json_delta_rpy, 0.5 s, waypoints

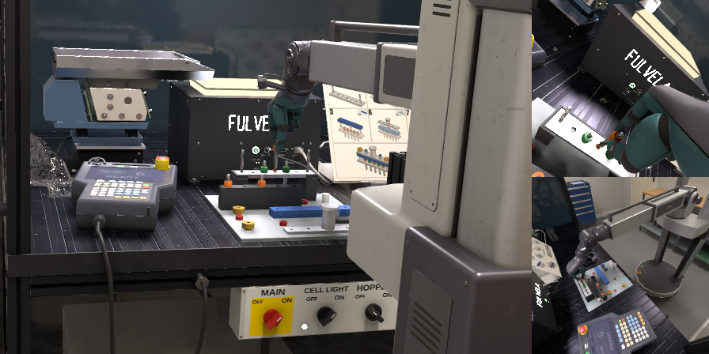R 900 68 130, -1 0 -100, 100 0 -1, 0, tips 16 37 121, 16 61 122, 7 33 70, -8 29 64, -17 31 56. Base. Camera -886 638 509, 93 -29 -23, -28 -96 6

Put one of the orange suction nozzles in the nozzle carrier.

{"arm": {"position": {"x": -0.3, "y": 0.3, "z": -13.2}, "rotation": {"roll": -0.6, "pitch": -0.5, "yaw": 0.0}, "thumb": {"thumb_x": 4.3, "thumb_y": 23.6, "thumb_z": -11.3}, "index": {"index_x": 3.8, "index_y": -22.2, "index_z": -7.7}, "middle": {"middle_x": 0.0, "middle_y": 0.1, "middle_z": 0.0}, "ring": {"ring_x": -0.3, "ring_y": -0.7, "ring_z": -0.6}, "little": {"little_x": 0.5, "little_y": 0.0, "little_z": 0.8}}, "base": {"forward": 0.2, "left": 0.6, "turn_left": 0.0}}
